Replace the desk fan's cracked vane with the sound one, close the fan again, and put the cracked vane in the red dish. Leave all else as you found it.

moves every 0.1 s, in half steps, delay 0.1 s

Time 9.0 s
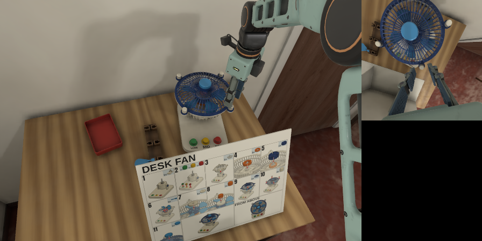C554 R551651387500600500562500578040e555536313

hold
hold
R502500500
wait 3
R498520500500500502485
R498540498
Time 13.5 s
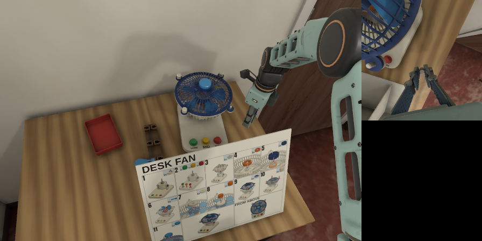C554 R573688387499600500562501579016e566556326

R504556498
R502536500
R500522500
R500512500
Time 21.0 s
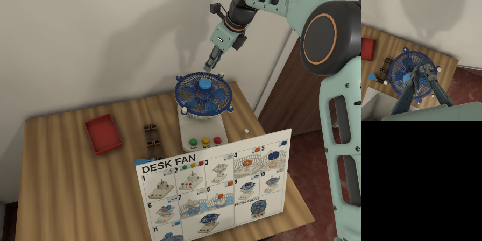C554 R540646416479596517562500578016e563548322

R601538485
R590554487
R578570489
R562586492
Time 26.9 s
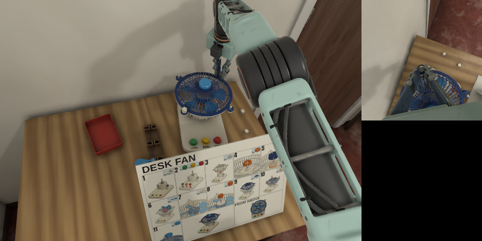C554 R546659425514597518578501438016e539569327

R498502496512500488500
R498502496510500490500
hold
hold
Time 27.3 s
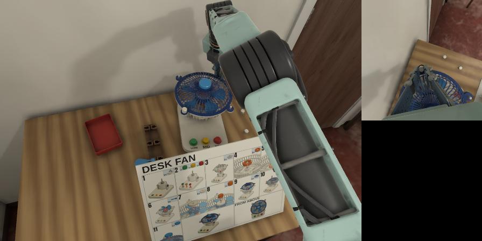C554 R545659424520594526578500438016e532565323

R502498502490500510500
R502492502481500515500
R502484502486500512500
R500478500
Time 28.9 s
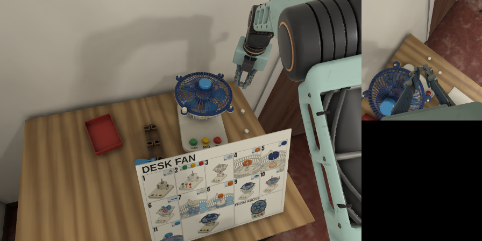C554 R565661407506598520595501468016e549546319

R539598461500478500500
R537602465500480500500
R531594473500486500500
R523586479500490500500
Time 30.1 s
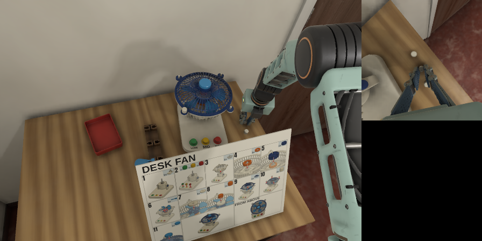C554 R575697398503598521599500486024e561561328

hold
hold
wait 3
R500476500
R500448500498502500504
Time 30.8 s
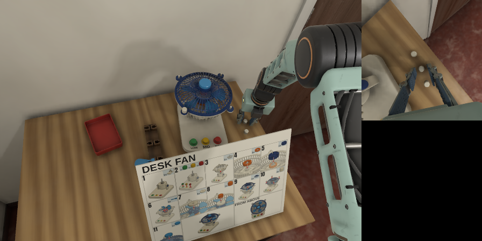C554 R575696397503598521599500486036e561559328

R494420498494502502500
R488402498488502502500
R484390495480504503500
R476386493476506503500
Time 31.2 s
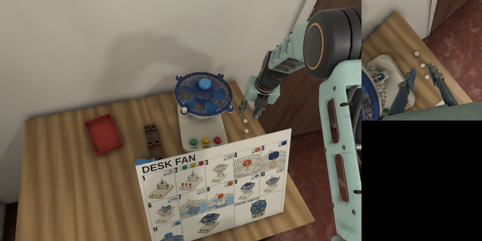C554 R573677397502599515599501484040e558549322

R464386491478508503500
R448392488484512503500
R427412482490518502500
R409432477496522500500
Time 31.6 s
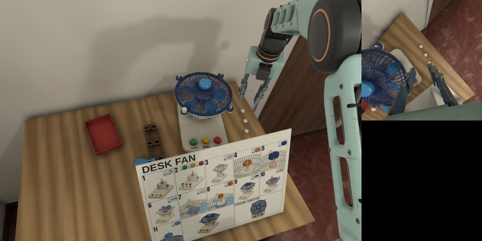C554 R564654395499600502597501476040e553541316

R395454475498526500500e437474466
R387470474498528500500
R387492474500526500500
R383508472500528500500
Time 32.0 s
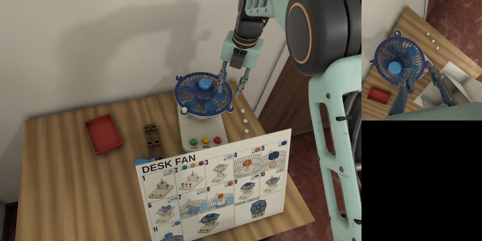C554 R540645389500600501591501458040e539536309

R391520474500526500500
R401528477500524500500
R423528481500520500500
R446522486500512500500
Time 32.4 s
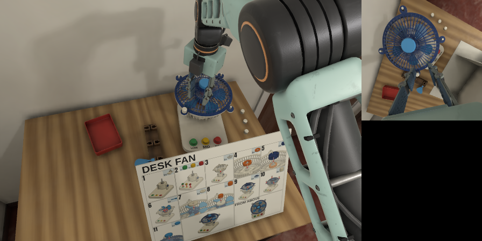C554 R517649384500600501581500441040e527539306

R472512493500506502500
R492504500
hold
hold
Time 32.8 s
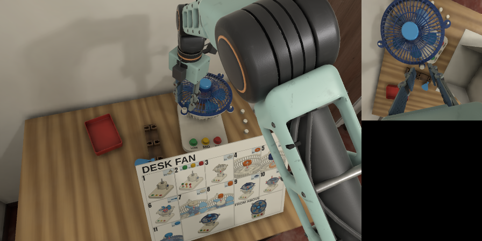C554 R512652383500600501578501437040e526540306

R500520500498500500486
R500540500
R500544502
R500532500
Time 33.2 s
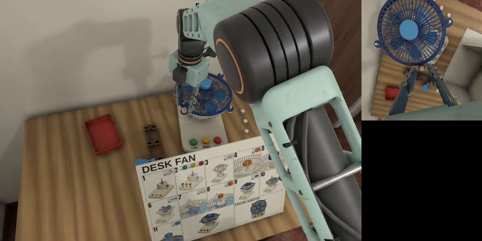C554 R512657383500600500578500437026e525544308

R502516500
R502504500
R502504500500500500474
hold
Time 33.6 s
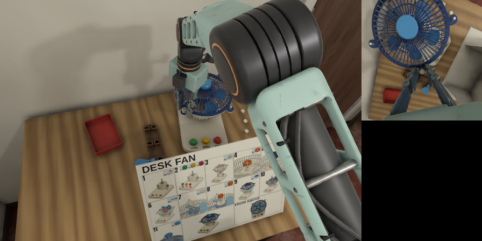C554 R512660383500600500578500438026e525545308

hold
R500502500
hold
hold
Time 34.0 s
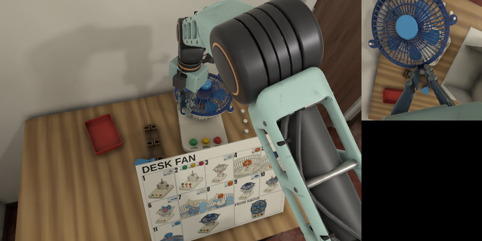C554 R512660383500600500578500438016e525545308

hold
hold
R500502502494500504500
R502500502488500510500
R502502502486500510500
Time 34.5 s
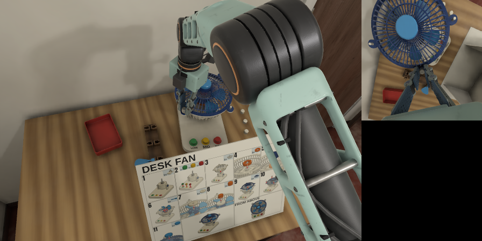C554 R512660383498600497578500438016e527546311

R502502502490500510500
R500502502494500506500
R500502502500500500500
R498498500510500490500
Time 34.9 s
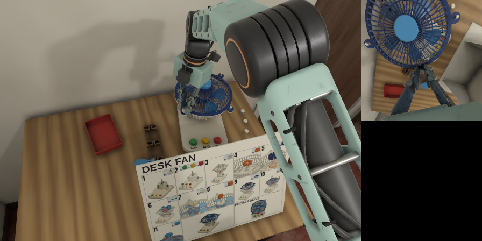C554 R512660383492599490578500438016e530548314

R498494498519500485500
R498484498514500488500
R498478498
R500486500
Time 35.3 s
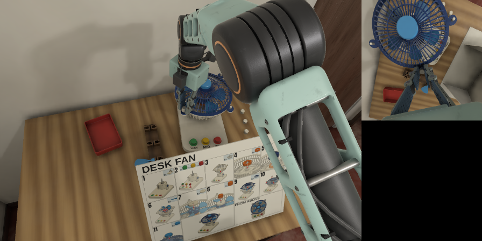C554 R512657383500600500578500438016e525543308

hold
hold
hold
R500484490
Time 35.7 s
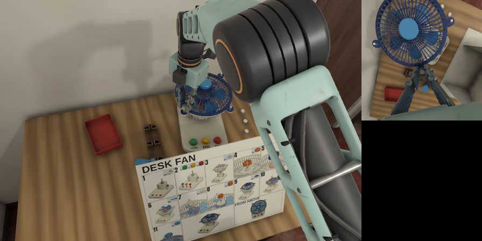C554 R512656383500600500578500437016e526543308

R499470474
R498478448500504500500
R496504426500506500500
R496542426500506498500
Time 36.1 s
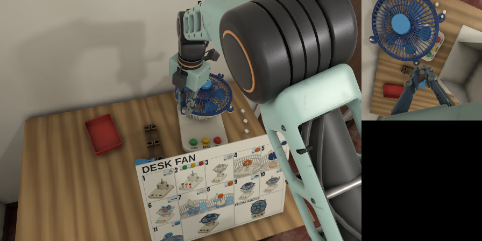C554 R511654370499600501576501435016e526535300

R496572436500506498500
R496592446498504500500
R498592454498504500500
R499590458500504500500
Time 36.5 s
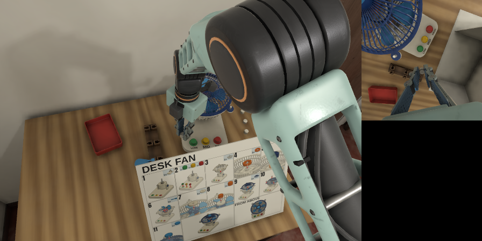C554 R511671360500600500574500433016e521538300

R499590460
R499584470500502502500
R501574480
R500558488500502500500
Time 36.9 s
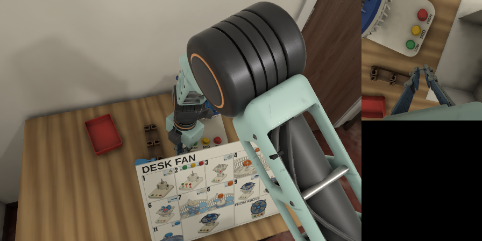C554 R511690353500600499573500432016e519547306

R498538496
R498528498
R500520500
R502510502
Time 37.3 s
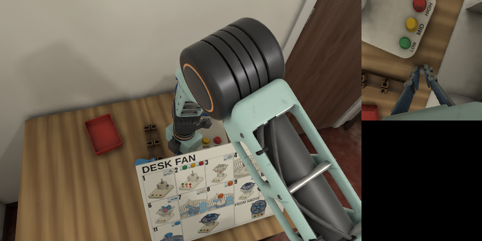C554 R510697352500600500572500431016e517551308

R502502500500500500520
R500500500
hold
hold
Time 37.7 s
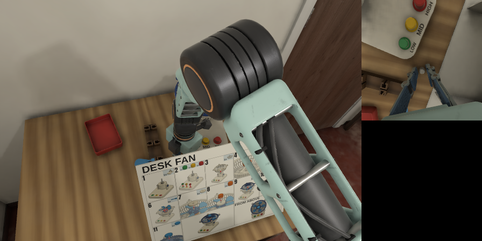C554 R511697352500600500572500431036e517552308

hold
hold
R500480500
R500456502
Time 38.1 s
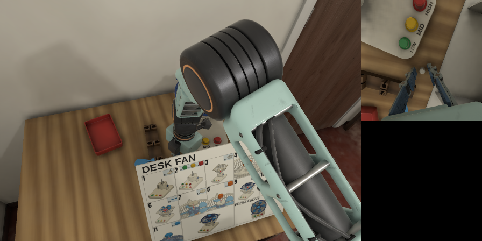C554 R511696352500600500572500431036e518550308

R502430508e505456470
R506414514500500500526e509448464
R507404522e515448466
R511400530e521452471
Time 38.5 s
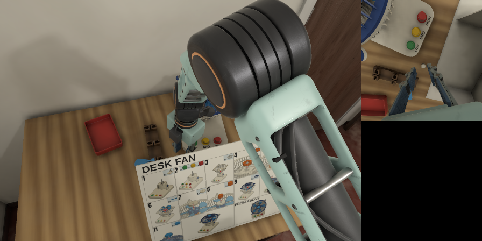C554 R512678355500600500572500431044e520540301

R513400536e523458475
R515404539e523466479
R514408547e520476487
R516416555
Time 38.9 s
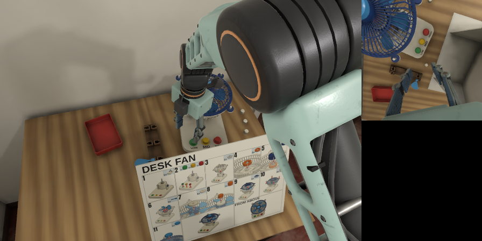C554 R515656364500600500572500431062e525532296

R526442573
R531466591
R535478601
R535480601
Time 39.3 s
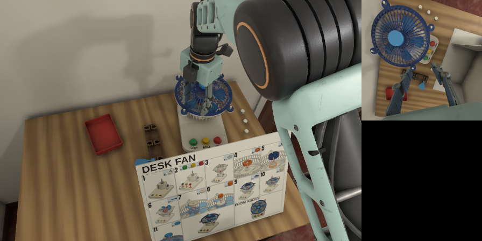C554 R521646383500600499572499431062e529537305

R533482595
R531484587
R524488571
R514494547
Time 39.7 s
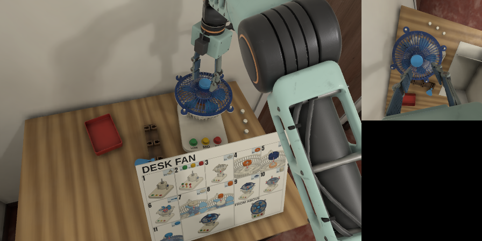C554 R528643401500600499572499431062e535550317

R505496522
hold
hold
hold
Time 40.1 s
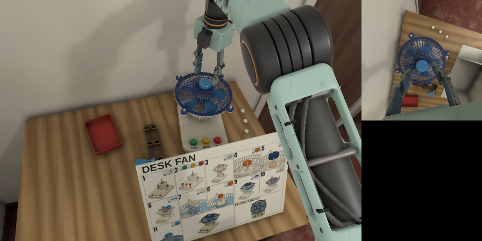C554 R529642404500600500572500431062e536552319

R502518500
R502536500
R500538500
R500528500
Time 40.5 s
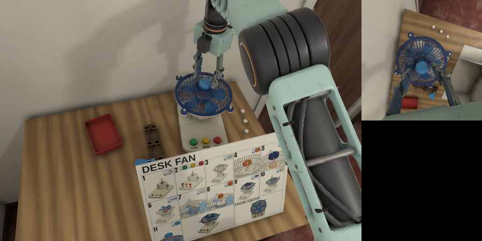C554 R529648404500600500572500431062e536554320

R500514500
hold
hold
R500500500500500500460
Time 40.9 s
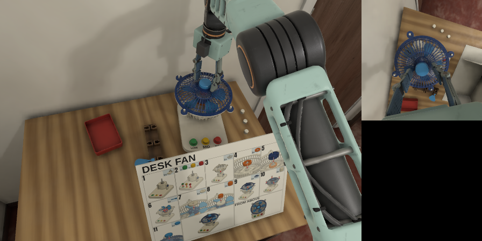C554 R529650404500600500572500431062e536555320

R500500500500500500460
R500500500500500500460
R500500500500500500460
R500500500502500500460
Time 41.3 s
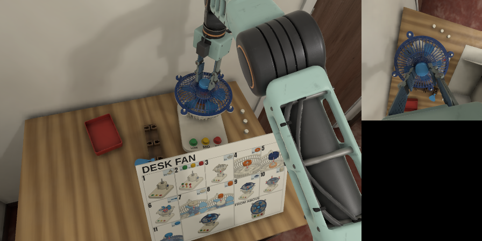C554 R529650404500600500572500431041e536555320

hold
R500500500500500500500
hold
hold
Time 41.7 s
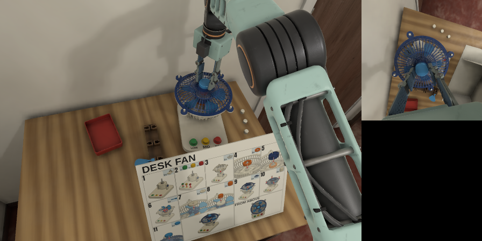C554 R529650404500600500572500431040e536555320

R500482500
R496466498
R480458485
R461462469
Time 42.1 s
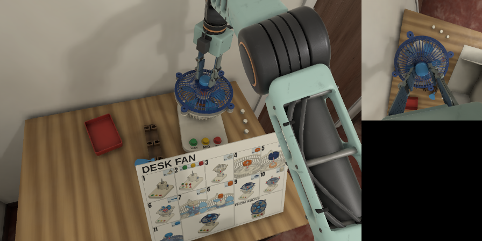C554 R527644403500600500572500431040e535551318

R436472450
R416486435
R404496427
R408500427
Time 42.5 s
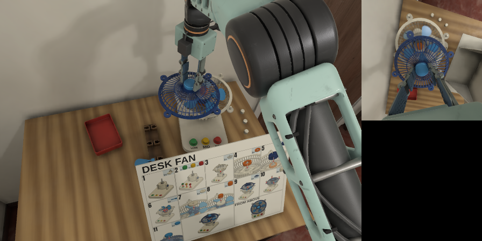C554 R508640388500600501572500431040e527542307

R406500425
R406500427e456482451
R406502429e456488453
R408508429e461494457
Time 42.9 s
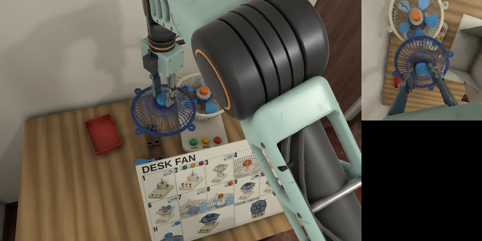C554 R487641372500600501572500431040e517538296

R408514427
R408520427
R410530429
R412540431
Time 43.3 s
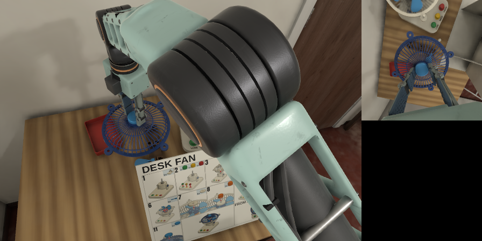C554 R469645357500600500572500431040e508539288

R416544435
R414546435
R412548431
R414546433
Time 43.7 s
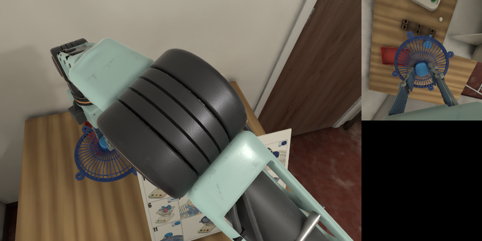C554 R450655343500600500572500431040e499545282

R414546433
R414546433
R416548433
R418552435
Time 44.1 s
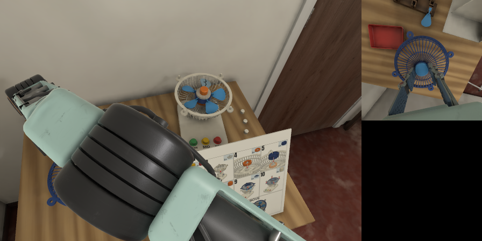C554 R432666328501600500572500431040e490556276

R432564448
R453572462
R477566481
R492552494
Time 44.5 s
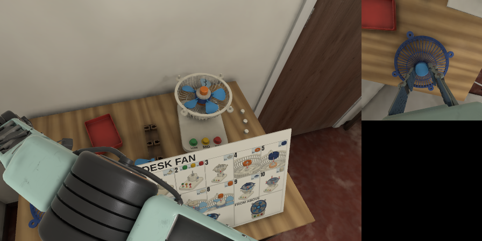C554 R420681319501600500572500431040e483570274

R500536502
R502524502
R502512502
R500504500502500500521
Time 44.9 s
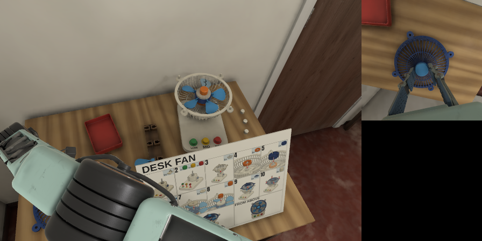C554 R420686320500600500572500431040e483574275

hold
hold
hold
hold
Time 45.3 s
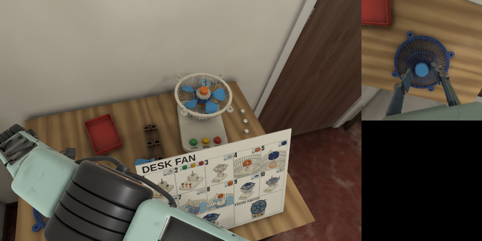C554 R420687320500600501572500431062e483574274

hold
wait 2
R502478502
R510456508500506500488
R535448527500522500500
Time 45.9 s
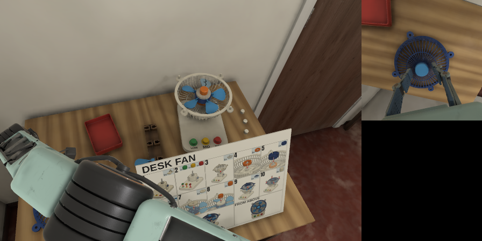C554 R421683320500600501572501431062e483570274

R560452548498538500500e522446505
R578458563498550500500e524450513
R584466565500554500500
R586472567500556498500
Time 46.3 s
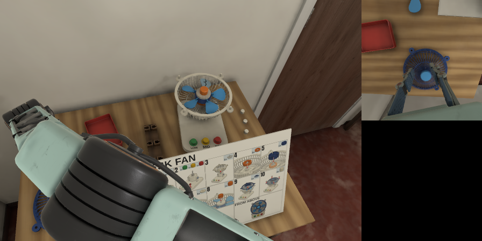C554 R434673331499600500548501412050e489558276

R588472569500556498500
R586472569500556498500
R588472569500556498500
R586472567500554500500
